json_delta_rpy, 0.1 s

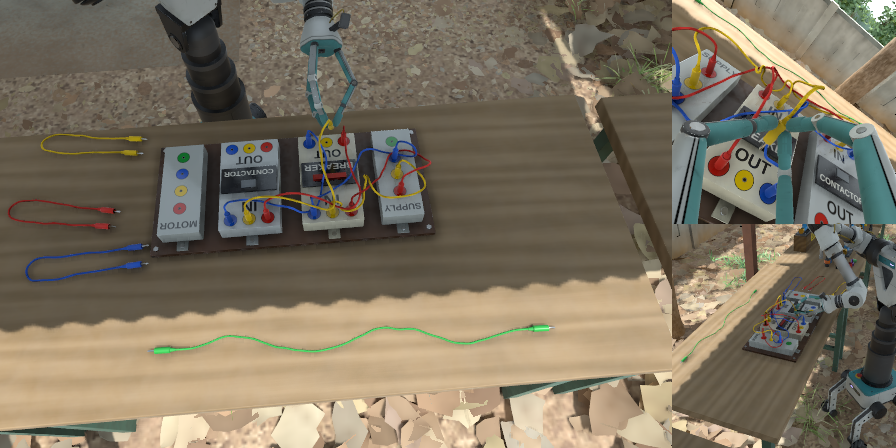R 515 -69 145, 65 -64 -41, -67 -74 9, 8, tips 0 -14 199, 7 5 198, -7 5 198. Base. Camera 918 -498 876, -30 33 -90, 76 65 -2

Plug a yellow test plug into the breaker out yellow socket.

{"arm": {"position": {"x": 0.0, "y": 0.5, "z": -10.0}, "rotation": {"roll": -0.4, "pitch": 0.0, "yaw": -0.1}, "grip": 0.00, "thumb": {"thumb_x": 0.0, "thumb_y": 1.3, "thumb_z": -0.9}}}
